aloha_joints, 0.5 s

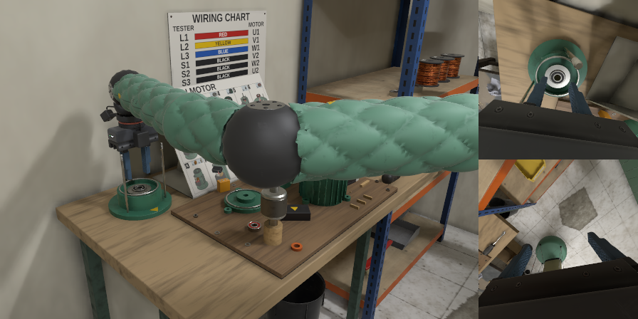R joints 87 53 -61 112 -82 115 -120, 686 -276 1133, 0 0 -100, 0 -100 0, 110. L joints 76 85 -76 70 89 -89 15, 633 945 894, 0 0 -100, 49 -87 0, 43. Torso joints 582. Base. Camera -301 958 1296, 89 -27 -38, -29 -96 0
[1.322, 1.486, -1.334, 1.230, 1.554, -1.545, 0.256, 0.39, 1.517, 0.923, -1.070, 1.955, -1.426, 2.003, -2.087, 1.00, 0.582, 0.000, 0.000, 0.000]

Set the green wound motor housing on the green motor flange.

[1.408, 1.515, -1.220, 1.348, 1.520, -1.744, 0.323, 0.39, 1.517, 0.923, -1.070, 1.955, -1.426, 2.003, -2.086, 1.00, 0.582, 0.000, 0.000, 0.000]
